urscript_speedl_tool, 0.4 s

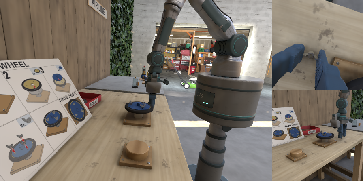R 99 267 766, 0 100 0, -11 0 -99, 28. Base. Camera 1122, 1 24 97, 100 -5 0

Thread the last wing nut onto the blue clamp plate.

speedl(in_tool([0.000, 0.000, -0.013, 0.00, 0.00, 0.00]), a=5)
rq_move(202)
set_base([0.000, 0.000, 0.000])
